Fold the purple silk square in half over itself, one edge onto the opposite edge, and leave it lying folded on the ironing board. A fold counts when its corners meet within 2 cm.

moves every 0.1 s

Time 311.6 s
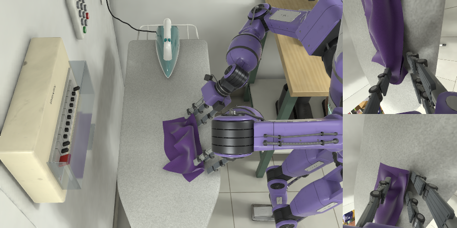C553 R521788460442581489579559515044e591738544 L529788408442581490580559515044e535677365

R509486500500500498500 L509486501500500498500
R508481500501500495500e489487502 L508481500500500496500
R501472500502500492500e478480499 L501473495501500492500e511463481
R492467501503500488500e470476495 L493467489502499488500e519452468
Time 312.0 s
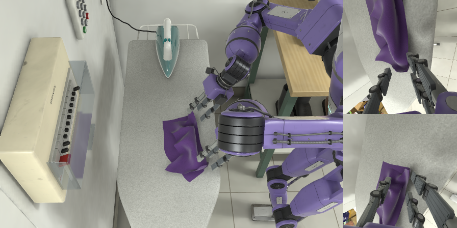C553 R523778460449586491584551516044e587733545 L530778407449586490584551515044e537668360

R481469501503500486500e466477490 L482469487503499486500e523454463
R472475501502500486500e465482486 L473476488503500486500
R467483501502500488500e468488483 L468484489502500488500
R468490502502500491500 L468491490502500491500
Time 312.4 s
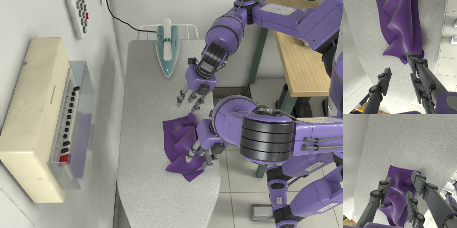C553 R511769461467594494592534518044e573725539 L519769402467594493593534517044e546652347

R481496501501500495500 L480496494502500495500
L494499497
hold
hold
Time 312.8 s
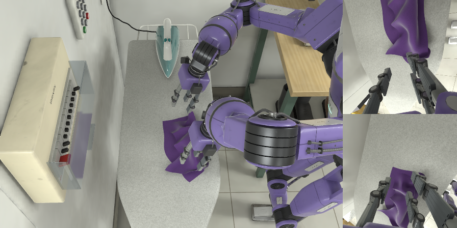C553 R508768461470595494593531518044e569724537 L516768401469595495593531518044e548652344

R503512492501502494500 L496508486498502496500
R506525485502504487500 L492517472497503492500e502518476
R504531488503506485500 L490527471499502490500
R502531496503507486500 L492532478501501491500
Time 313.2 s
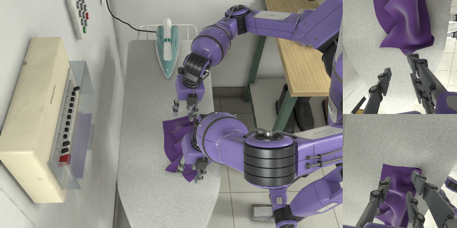C553 R510777457484599498598516513044e564728530 L513775392479598493597522514044e548658338

R502529501501506488500 L495531489501500495500
R503526502500504490500 L498526496
R504521501500502494500 L499521499
R506517500 L500519499
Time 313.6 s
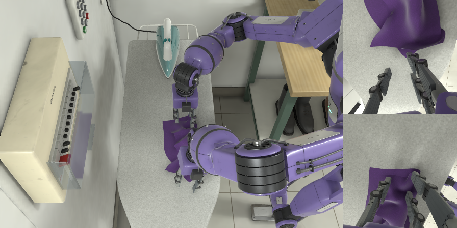C553 R511789457500600500600500506044e563733525 L511788389484598494597517514044e545667337

R505515500 L500516500e495508506
R504514500 L500512501
R501509501 L500506501
hold
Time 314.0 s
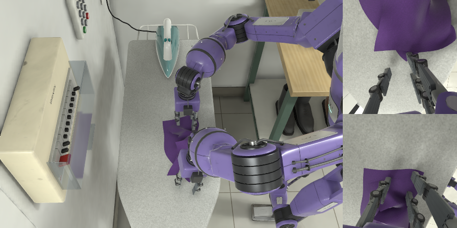C553 R513793457499600499600501506044e564735525 L512792389483598494597517514044e543670339

hold
hold
hold
hold
R494505500500500500523 L494502495
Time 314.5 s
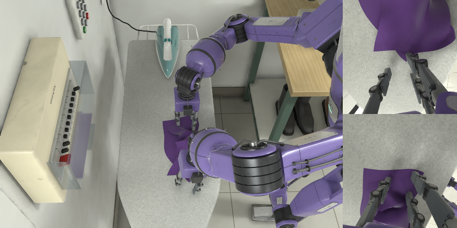C553 R513793457500600500600500507044e564735525 L511792389483598495598517514044e543670339

R489506500 L489502490
R490506500 L486503487
L485503488
L489503492
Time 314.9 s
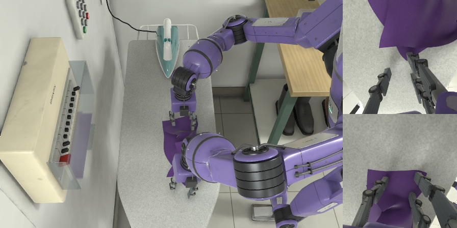C553 R510794457500600500600500506066e562735523 L506792385484599495598517514045e544670337

R500504501500500501500
hold
hold
hold
hold
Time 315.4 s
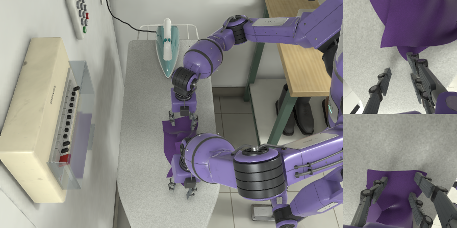C553 R510794457500600500600500506066e563735523 L506792385484599495598517514045e544670337

R493506500500500500524 L490503494
R489508500 L481503490
R490508500 L477503490
L478503493
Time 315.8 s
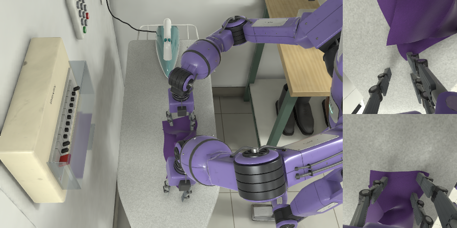C553 R508794457501600500600499506069e561735521 L501792382484599495598517514045e544672336

L485503496
hold
R499507501500500502500
hold
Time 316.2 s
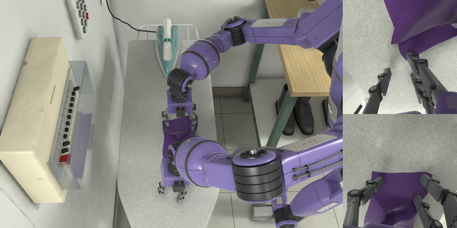C553 R507795457501600500600499506091e561735521 L497792382484599495598516514045e544673336

hold
hold
hold
hold
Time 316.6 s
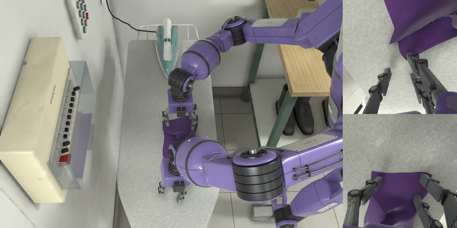C553 R507795457500600500600500506091e562735521 L497792382484599495598517514045e544673336

hold
hold
hold
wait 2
R498494499501500496500
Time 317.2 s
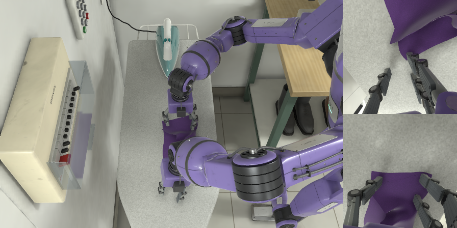C553 R507795457500600500600500506091e562735521 L497792382484599495598517514045e544673336

R498486497501500492500
R497486489500500493500
R499493483500500495500
R500502485
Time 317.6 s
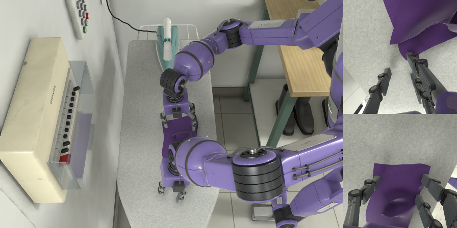C553 R506790452510599500599490506092e556733516 L497792382484599495598517514045e544673336

R500508491
R500511496
R499509500
R498505506
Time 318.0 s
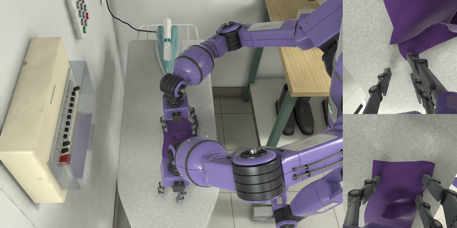C553 R506793451510599500599490506092e556735513 L497792382484599495598517514045e544673336

R498503512
R499503517
R499502518
R498502518
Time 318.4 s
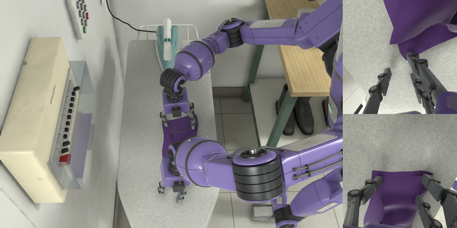C553 R506794457509600500599491507092e558734517 L497792382484599495598517514045e544673336

R498502516
R499502510
hold
hold
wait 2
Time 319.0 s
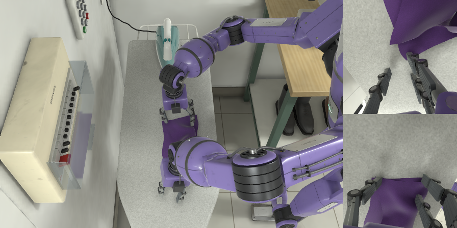C553 R505794461509600500599491506092e559733520 L497792382484599495598517514045e544673336

hold
L493503498
L489501497
L491493497e500494503
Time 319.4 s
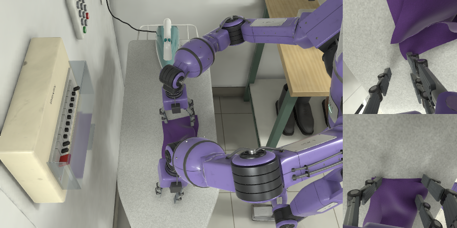C553 R505794461509600500599491507092e559733520 L495792381484599495598517514045e544673337

L495484502
L496480517501500501500
L496484531502500500500
L493491537502500500500
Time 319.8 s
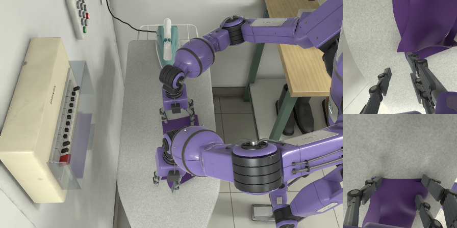C553 R505794461510600500599490506092e559733520 L493784390483598497597517514044e543669340

L492497538503500501500
L492504538503500501500e489507524
L493510535503500500500e489510525
L496514522
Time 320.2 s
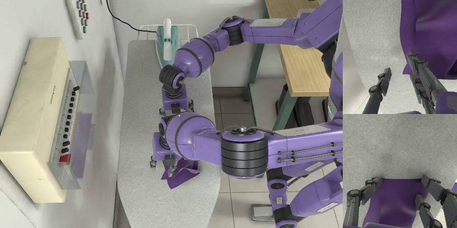C553 R505794461509600500599491506092e559734520 L490787405483599500597517515044e539673350

L498515507
L500515499
L500512499
hold
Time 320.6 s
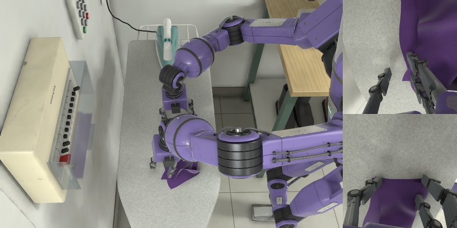C553 R505794461510600500599490506091e559734520 L489792405483599500597517515044e537677352

L500503501
hold
L500503500
L500503499
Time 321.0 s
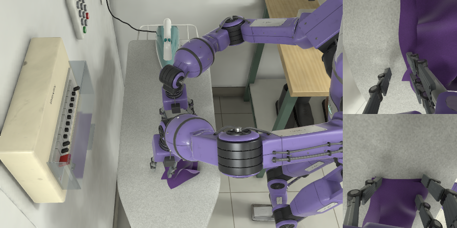C553 R505794461509600500599491506092e559734520 L490792405483599500597517515044e537677353

L503502495
L507502489
L511502485
L514502482
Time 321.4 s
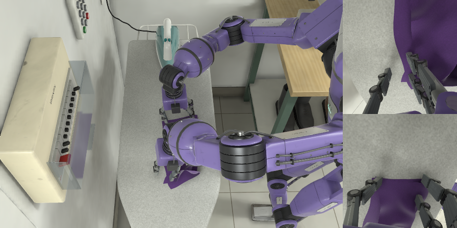C553 R505794461509600500599491506092e559734520 L493792401483598501597517515043e538676349

L516501482
L515501485
L509501491
L503501496500500500500
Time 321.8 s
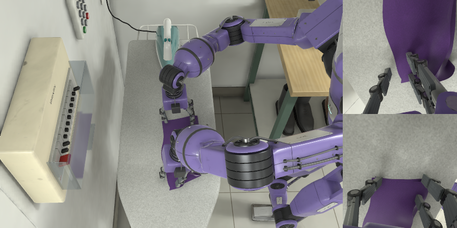C553 R505794461509600500599491506092e559734520 L498792396482598501597517515043e541673344

hold
hold
hold
hold
L500492500
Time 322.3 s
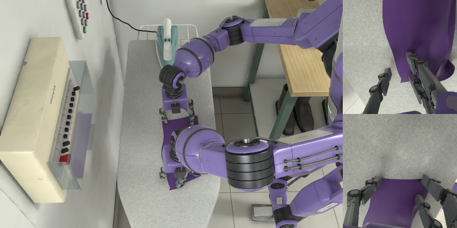C553 R505794461509600500599491506092e559734520 L498792396483598501597517515044e541673343

L501482500500500499500
L506473501499496495500e505482499
L513472501498493491500e504483502
L514475503500492489500
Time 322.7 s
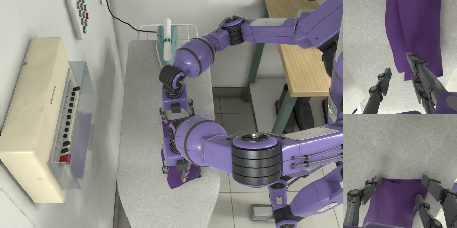C553 R505794461510600500599490506092e559733520 L502780396491600499597509522044e543667342

L513482502501492489500
L508490500501494492500
hold
L501501500500500499500
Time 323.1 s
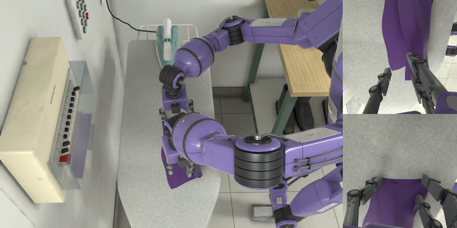C553 R505794461510600500599490507092e559733520 L505777397500600500596500529044e544666341

L500500500
hold
hold
L516499503499504502470
L531499507498507505500
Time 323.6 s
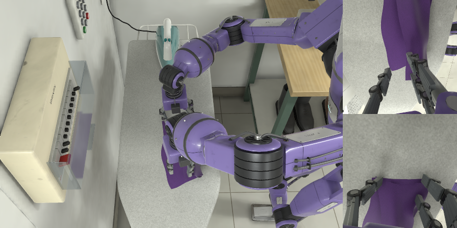C553 R505794461510600500599490507091e559733520 L507777397499600500596501527044e544664340

L531500507498506507500
L521504505498503508500e501487508
L509514502e496499510
L501522501
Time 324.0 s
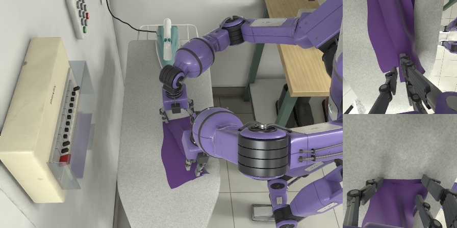C553 R506794461510600500599490506091e559733520 L517779400488599498597512521014e545660343

L496525500
L494524500500500500500
L495521500
L495518500
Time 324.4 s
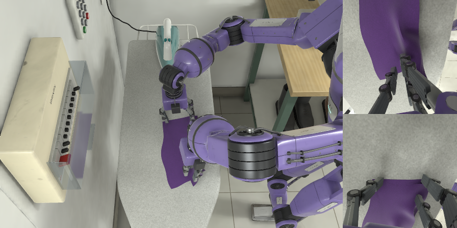C553 R505794461510600500599490506091e559734520 L515789400489599497597511521014e541668346

L495514500
L497511500
hold
L499504500
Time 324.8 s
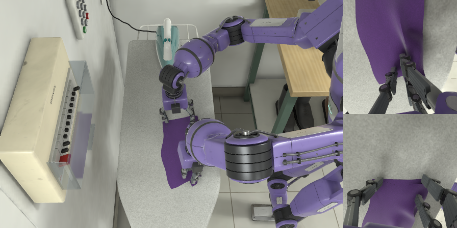C553 R506794461510600500599490506091e559734520 L513793400489599498597511521014e540671346

hold
hold
hold
L494504499
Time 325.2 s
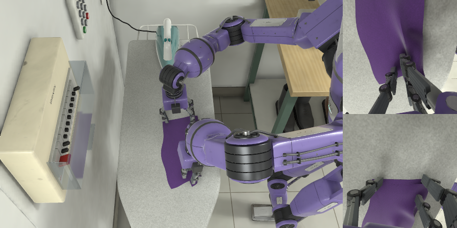C553 R506794461510600500599490506091e559734520 L513793400489599498597511521014e540671346

L488504499
L481504498e498504505
L476504497e497506506
L473504497e497507504
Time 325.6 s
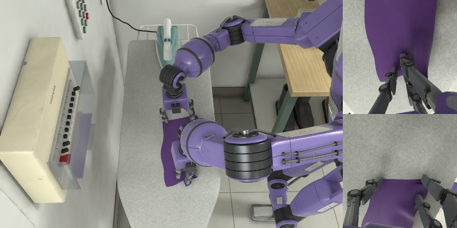C553 R506794461510600500599490506091e559733520 L508793399490599498597511521015e540672347

L473504497
L472504497
L474504497
L484504498
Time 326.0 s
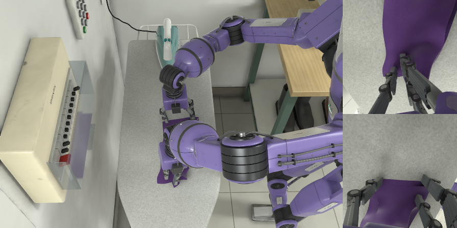C553 R506794461510600500599490506091e559734520 L496793398490599498597510521015e539676348

hold
hold
hold
hold
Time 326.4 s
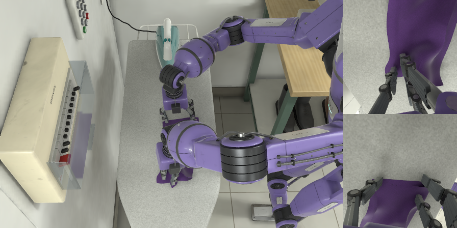C553 R506794461510600500599490506091e559734520 L495793398490599498597511521014e538676349

hold
L499502498502499509500
L499499498504499515500e506490489
L495499500503500511500e504501488
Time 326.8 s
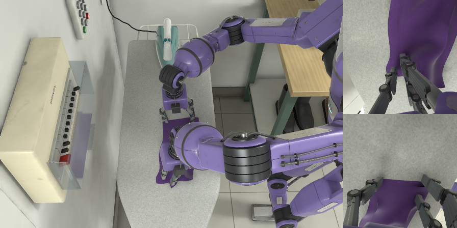C553 R505794461510600500599490506091e559733520 L495792398477597501595522523014e540673346

L488501502e500507495
L485502504
R499501500500500499500 L484501505
L490501503
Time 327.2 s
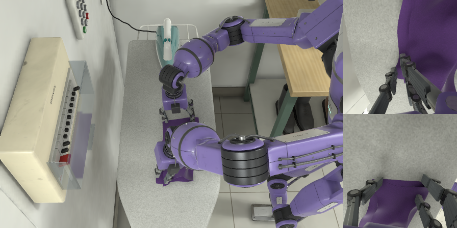C553 R505794461510600500599490506091e559734520 L489792400476597501595523523014e539676346

R500501500 L496501501
hold
hold
L493502502
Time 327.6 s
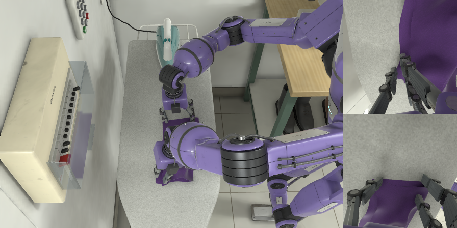C553 R505794461510599500599490506091e559734520 L489792400475597501594524523014e539676347

L487502503
L484502504
L485502504
L491501503
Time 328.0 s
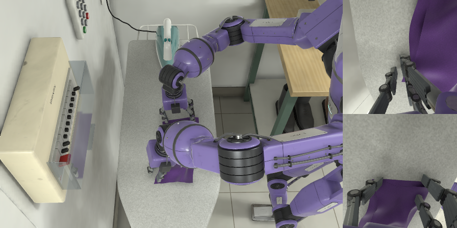C553 R505794461510599500599490506091e559734520 L483792401476597501595523523014e538679349

hold
hold
hold
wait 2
R500499500 L499499500
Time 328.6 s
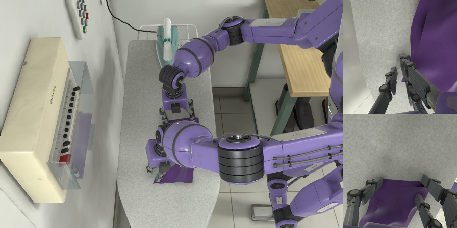C553 R505794461510599500599490506091e559734520 L482792402475597501594524523014e538679350

R500496500 L499497500
R500492500500500501500 L500492500
R500487500500500503500 L503487501500500501500
R500480500500500506500 L508477502500500502500
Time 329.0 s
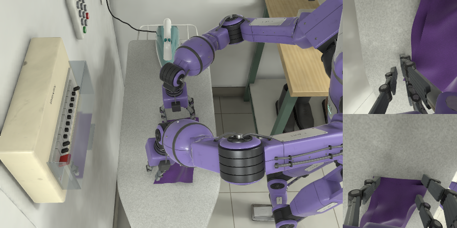C553 R505791461509600500599491506092e559732521 L482790402475597501594524523014e538677349

R500473501499500509500 L511468503499500504500
R499467503499500513500 L515461506497499506500e509464500
R498465504499500515500 L520459507494499506500e509462506
R496466504499500515500 L520461508493500505500e509465508
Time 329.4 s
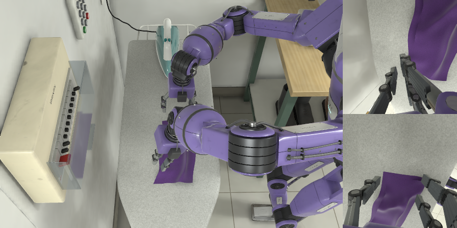C553 R505776462489599499599511506092e562727528 L489772404467594497592533522014e542662348

R495473503499500514500 L517469506494500504500
R496485501499500509500 L509483503
L503495500
hold
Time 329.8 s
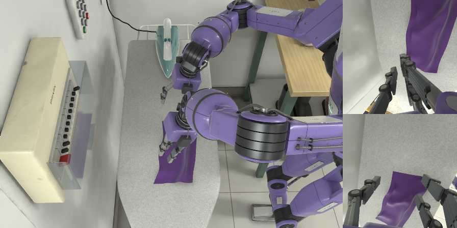C553 R504769463475597498597525506092e565724533 L494764405463593492590538520014e544655350

R499500500
R501499501 L500503502500500499500
R504498505500500502500 L503518510501504493500
R506497509500500505500 L505534518502507486500
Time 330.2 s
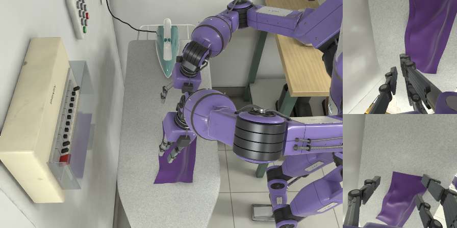C553 R504768463474597498596526506092e566724534 L494767407467594493592534518014e543657351

R507497512500500506500 L506541522503508483500
R507496512500500505500 L506538522503508483500
R508496511499500505500 L504535517502508483500
R508496511499500506500 L501532512502507483500
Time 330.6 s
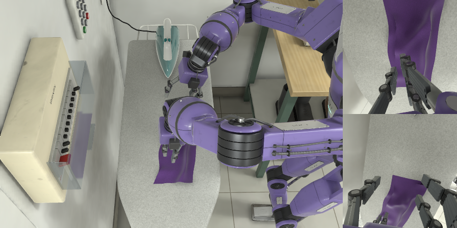C553 R508767468466594498594534506092e573722540 L497784416493600499599507507014e537674357

R508496512500500506500 L499525507501506482500
R507496511500500505500 L498517504501504483500
R504498507 L498512502501502489500
L499510500501501495500
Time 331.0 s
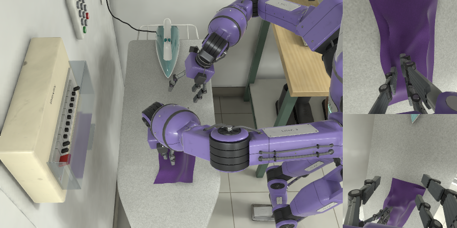C553 R510765473459591498591541505092e579720545 L496792418517599500599483501014e534690363

L496505499500500499500
R500500499 L492502499
L489502500
L489501500
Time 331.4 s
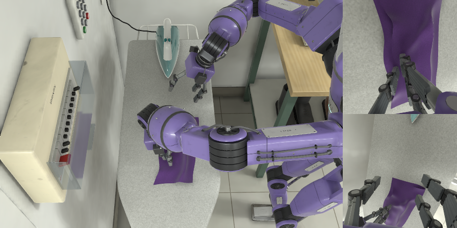C553 R510765473460591498591541505092e579720545 L493793418518598500598482501013e534693365

L493501500
hold
hold
hold
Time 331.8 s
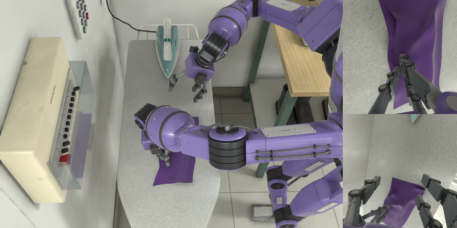C553 R510765473460591498591540506092e579720545 L492793418518598500598482501013e534693366

L506501500500500504525
L512501500500500506500
L511501500500500504500
hold
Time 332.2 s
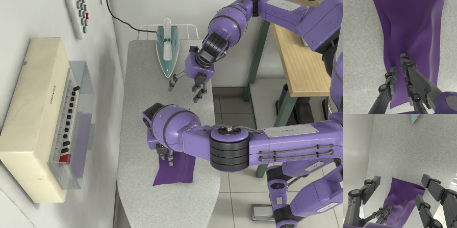C553 R510765473460591498591540505092e579720545 L494793418512599500599488501016e534689363

hold
hold
hold
hold
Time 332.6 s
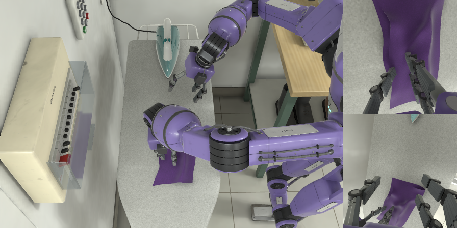C553 R510765473460591498591540505092e579720545 L495793418511599500599489501038e534689362

hold
hold
hold
L507503500500500502526e500493498
